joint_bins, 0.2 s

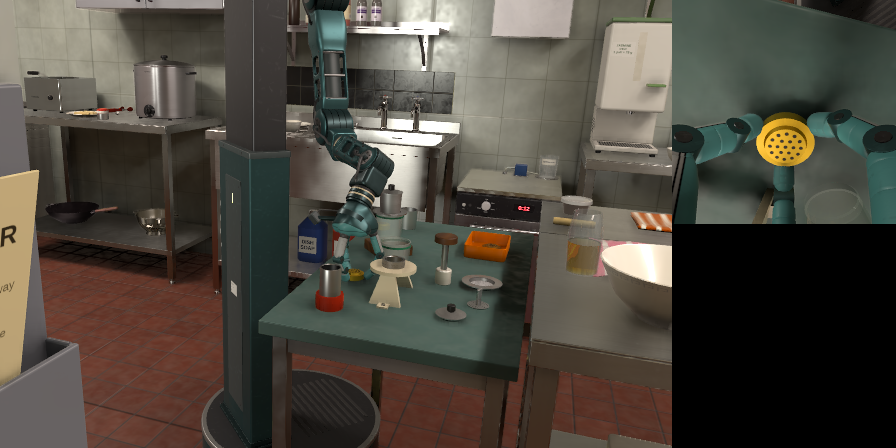R joints 96 7 79 -37 -67 -112, -21 -362 817, 0 -1 -100, 91 42 0, 42, tips 0 -28 152, 26 15 152, -26 15 152. Torso joints 803. Base. Camera -676 -1467 1278, 46 85 -26, 88 -47 3

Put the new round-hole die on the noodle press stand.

128 128 128 128 128 128 45 128 135 124 119 123 122 137 123 123 128 128 128 128
